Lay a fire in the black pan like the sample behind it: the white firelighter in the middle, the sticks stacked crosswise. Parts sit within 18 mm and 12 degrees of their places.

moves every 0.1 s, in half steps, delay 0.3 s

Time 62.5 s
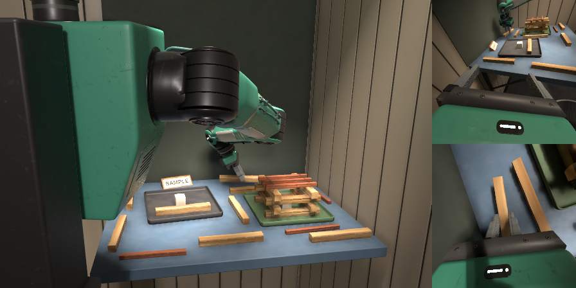C514 R526615576547588509497512401021e535544487 L383596508583524550543531415110e294572398

R492496494500498500500
hold
hold
hold
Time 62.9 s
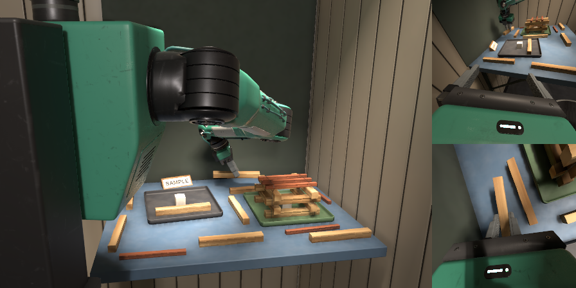C514 R519610572547588510500512401021e538542486 L383596508583524550543531415110e294572398

hold
hold
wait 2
R480494487500498500500
R455490473500494500500
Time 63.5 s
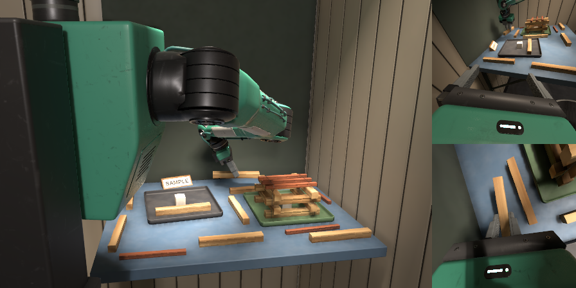C514 R519610572547588511501512401021e539542486 L383596508583524550543531415110e294572398

R431490459500492500500
R416492453498490501500
R405494448498488501500e482516503
R400496447498488501500e474520505
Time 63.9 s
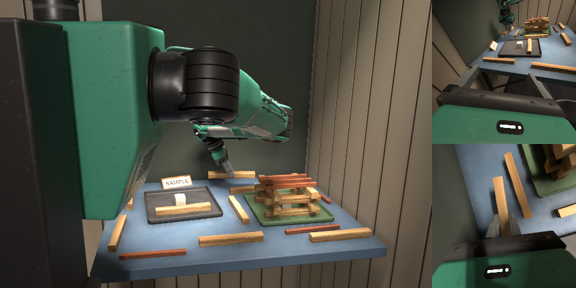C514 R513609568547588512503512401021e539542486 L383596508583524550543531415110e294572398

R400498445498488501500
R402500446498488501500
R402504446500488500500
R405510448500488500500
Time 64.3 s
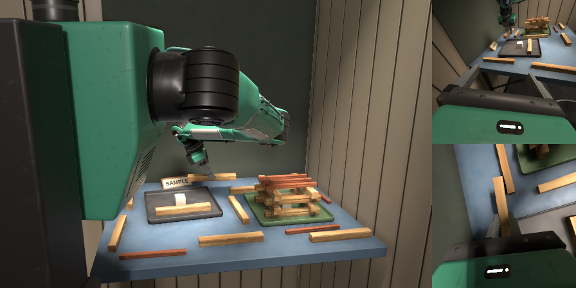C514 R493608558545588515512511401021e537545486 L383596508583524550543531415110e294572398

R414518453498488501500
R431526461498490501500e459512509
R458536476e471502508
R482538488501496502500e483502505
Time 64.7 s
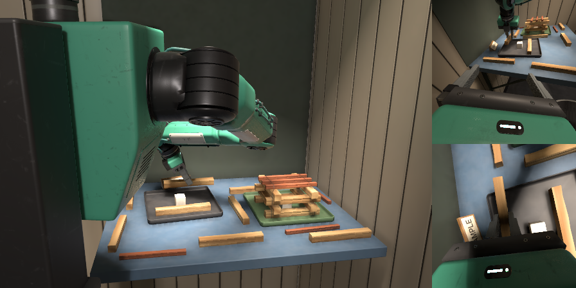C514 R473610547544588519521511403021e529548488 L383596508583524550543531415110e294572398

R499532496
R501520498
R501508498500500500500
hold
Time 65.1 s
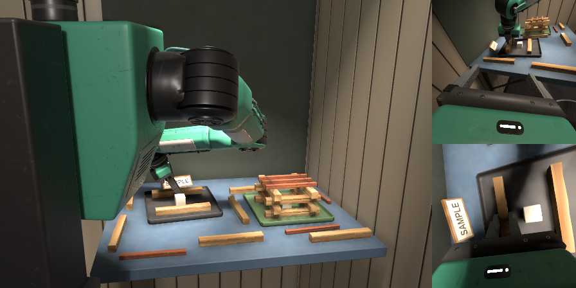C514 R465617543543588520525510404021e523550489 L383596508583524550543531415110e294572398

hold
hold
R502498499
R502496499500500500516
hold
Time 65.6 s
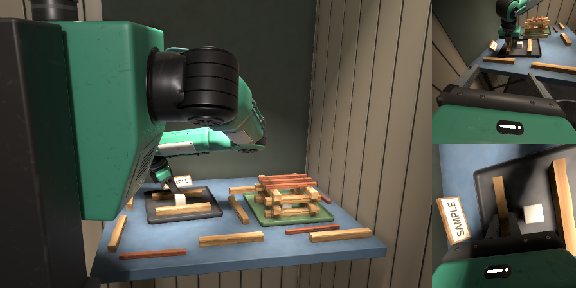C514 R465619543543588520525510404021e522551489 L383596508583524550543531415110e294572398

hold
hold
R501494498
R497480497501498502500
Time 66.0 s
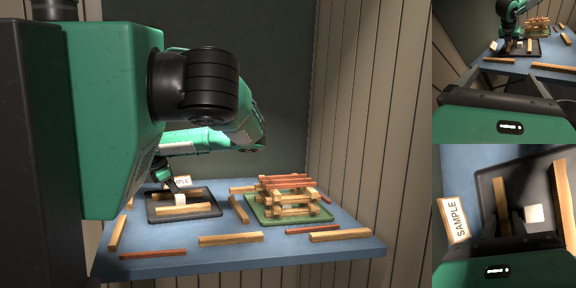C514 R465619543544588520525510404037e522550489 L383596508583524550543531415110e294572398

R492460492500496500500
R486448485500486500500
R480444474498476499503
R476452457498468499500
R471462442496464499500
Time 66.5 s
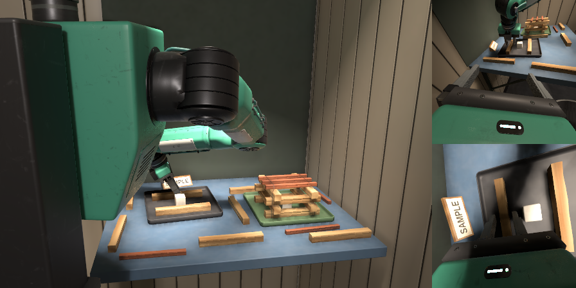C514 R465615543543588521526510404037e523549490 L383596508583524550543531415110e294572398

R469474432496462499500
R468480428496462499500
R467488426498462499500
R467490426498462499500e498476509
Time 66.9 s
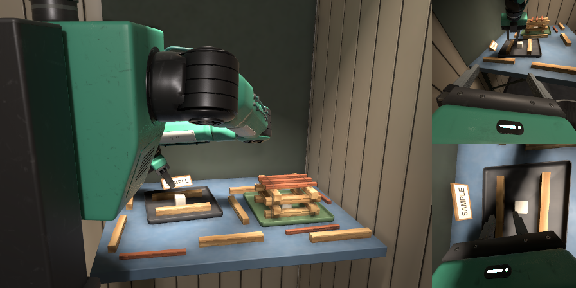C514 R459605535538588528546508412040e526544491 L383596508583524550543531415110e294572398

R469494424496462499500e495470512
R469494424496464499500
R469498424496464499500
R470500423496462499500
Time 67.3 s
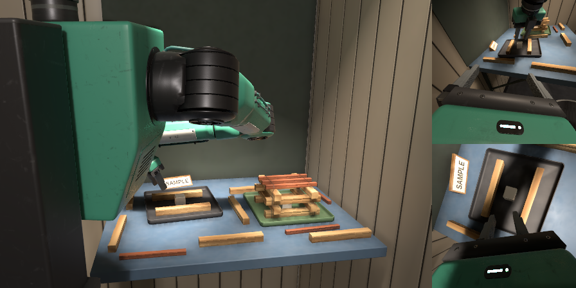C514 R452603520530588536569506428040e528541491 L383596508583524550543531415110e294572398

R470500423496462499500
R468502422498462499500
R466504422498462499500
R466508422495462497500
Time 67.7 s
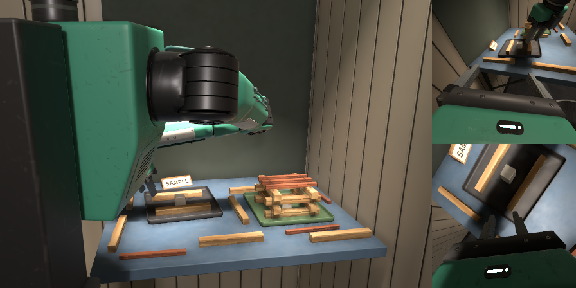C514 R446602504521589540586503449040e526538493 L383596508583524550543531415110e294572398

R469510424495462497500
R467514426496462499500
R469524434496464499500e467520501
R472532443498468499500
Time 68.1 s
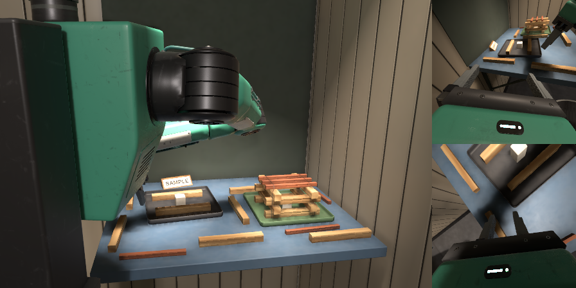C514 R439603489511590543597501474040e520539494 L383596508583524550543531415110e294572398

R480534466498474501500
R488532487498480501500
R495522497498488501500
hold
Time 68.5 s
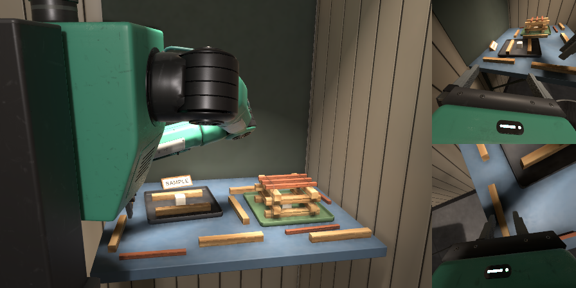C514 R432608475501591542600499499040e513543495 L383596508583524550543531415110e294572399

hold
R501498498
R502502499
R498514509
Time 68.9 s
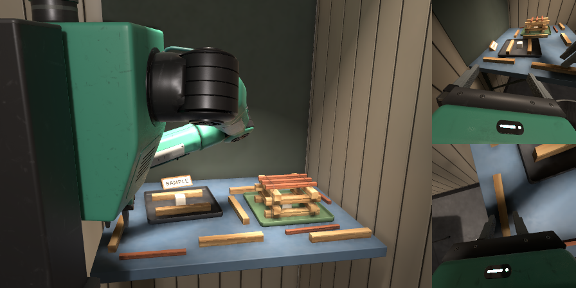C514 R430613474497591541600500509040e512543495 L383596508583524550543531415110e294572399

R494528516
R497534518502498499500
R500532515
R501522510
R501512504
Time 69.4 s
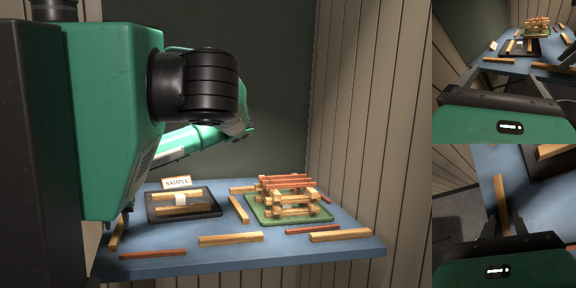C514 R430616475497591541600500509040e512544494 L383596508583524550543531415110e294572399

hold
hold
R501498498500500500460
hold
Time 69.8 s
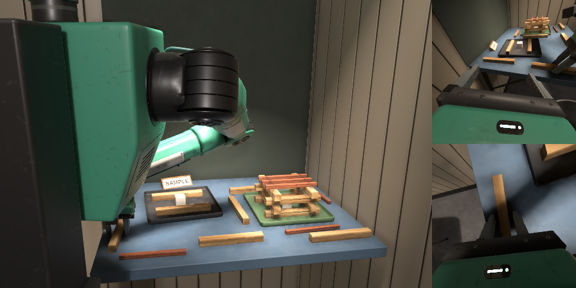C514 R429621478497591541599499510040e512546494 L383596508583524550543531415110e294572399

hold
hold
R501496498
R501484498
